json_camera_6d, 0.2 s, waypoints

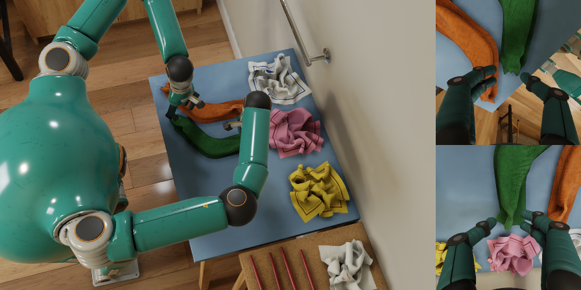R 89 -24 1492, -6 35 93, -27 -91 33, 40, tips 0 -29 145, 12 28 147, -12 28 147. L -111 -107 1516, -4 41 91, -64 69 -34, 40, tips 0 29 146, 12 -28 147, -12 -28 146. Base. Camera 2180, 5 -41 -91
{"right": {"position": [0.089, -0.024, 1.492], "rotation": [-0.962, 0.230, -0.151, -0.268, -0.906, 0.327], "gripper": 0.040, "thumb": [0.000, -0.029, 0.145], "index": [0.012, 0.028, 0.147], "middle": [-0.012, 0.028, 0.147]}, "left": {"position": [-0.111, -0.107, 1.516], "rotation": [0.769, 0.595, -0.235, -0.638, 0.692, -0.338], "gripper": 0.040, "thumb": [0.000, 0.029, 0.146], "index": [0.012, -0.028, 0.147], "middle": [-0.012, -0.028, 0.146]}, "base": [0.000, 0.000, 0.000]}

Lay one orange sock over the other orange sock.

{"right": {"position": [0.089, -0.014, 1.473], "rotation": [-0.962, 0.228, -0.153, -0.267, -0.906, 0.327], "gripper": 0.041, "thumb": [0.000, -0.030, 0.145], "index": [0.012, 0.029, 0.147], "middle": [-0.012, 0.028, 0.147]}, "left": {"position": [-0.116, -0.119, 1.520], "rotation": [0.848, 0.499, -0.180, -0.529, 0.768, -0.362], "gripper": 0.041, "thumb": [0.000, 0.029, 0.146], "index": [0.012, -0.029, 0.147], "middle": [-0.012, -0.028, 0.147]}, "base": [0.000, 0.000, 0.000]}
